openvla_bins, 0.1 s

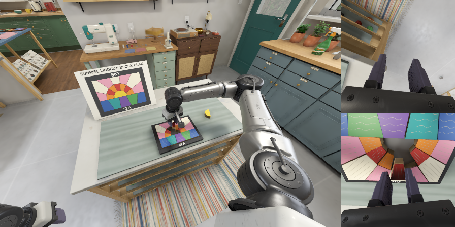R 10 45 637, 0 67 74, -84 40 -36, 26. L -378 349 360, -1 68 73, -77 47 -44, 42. Base. Head -60 47. Camera 1321, 0 -68 -74

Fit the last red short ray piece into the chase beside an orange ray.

128 128 128 128 128 128 55 128 128 128 128 128 128 114 128 128 128 128 128
